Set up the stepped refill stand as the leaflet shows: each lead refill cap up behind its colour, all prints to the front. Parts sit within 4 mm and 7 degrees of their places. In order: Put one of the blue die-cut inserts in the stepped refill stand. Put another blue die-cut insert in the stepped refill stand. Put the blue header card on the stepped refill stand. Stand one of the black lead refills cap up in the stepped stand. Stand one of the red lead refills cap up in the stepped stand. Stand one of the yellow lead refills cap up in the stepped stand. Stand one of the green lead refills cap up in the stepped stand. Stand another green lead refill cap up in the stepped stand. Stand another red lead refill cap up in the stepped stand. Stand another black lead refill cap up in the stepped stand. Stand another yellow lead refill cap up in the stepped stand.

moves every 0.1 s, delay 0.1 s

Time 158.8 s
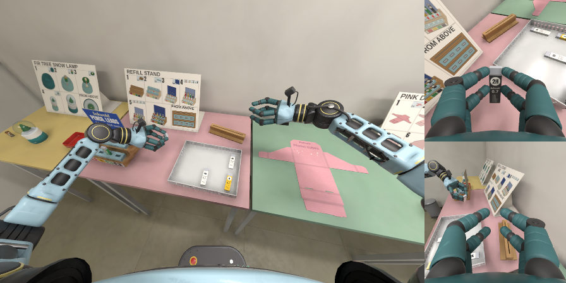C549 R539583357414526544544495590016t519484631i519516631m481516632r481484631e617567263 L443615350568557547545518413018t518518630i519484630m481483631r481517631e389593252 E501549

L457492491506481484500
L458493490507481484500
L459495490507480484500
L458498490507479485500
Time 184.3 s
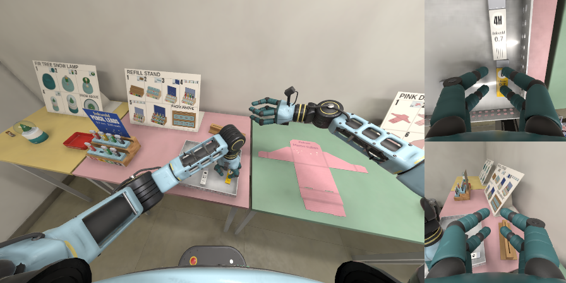C549 R539583358414526544544495590016t519484631i519516631m481516632r481484631e617567264 L515639323502600500594499466019t519517630i519482631m481482631r481516630e450597284 E501549

Lt500499500i500503499m500503499r500499500
Lt500496499i500508498m500508498r500494499
Lt500496499i500508497m500508497r500493498
hold
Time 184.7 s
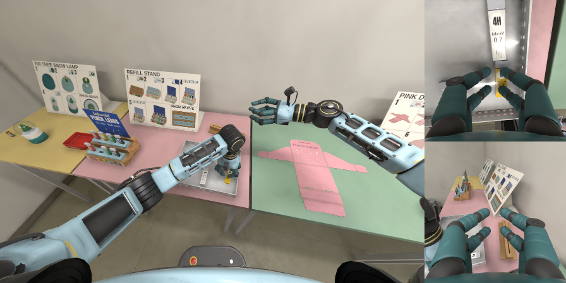C549 R539583358414526544544495590016t519484631i519516631m481516632r481484631e616567264 L515639323502600500594498466011t518514629i519487630m481487630r481512629e450597284 E501549

hold
Lt500499501
hold
hold
L497504499
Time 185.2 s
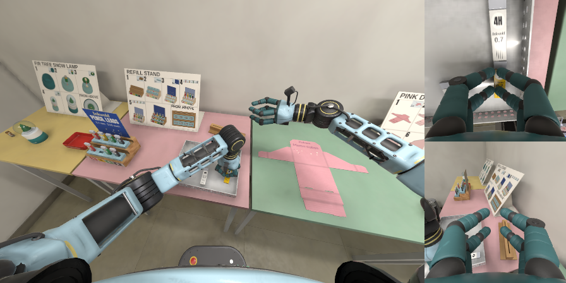C549 R539583358414526544544495590016t519484631i519516631m481516632r481484631e616567263 L515639323501600501594499466001t518509628i519492628m481492628r481507627e450597283 E501549

L496502498i500501500m500502500r500500501
L494500498
L492499497t500500501
L489499495
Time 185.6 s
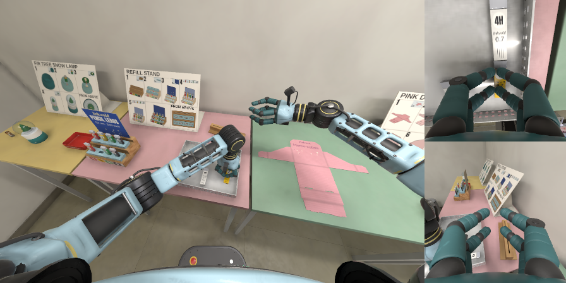C549 R539583357414526544544495590016t519484631i519516631m481516632r481484631e616567263 L515639323501600501594499466000t518509629i519493628m481492629r481507628e450597283 E501549

L487499494t500501501i500499501m500500501r500501501
L486499493t500505502i500493503m500493502r500507502
L486499493t500506502r500507502
L488500495t500506502
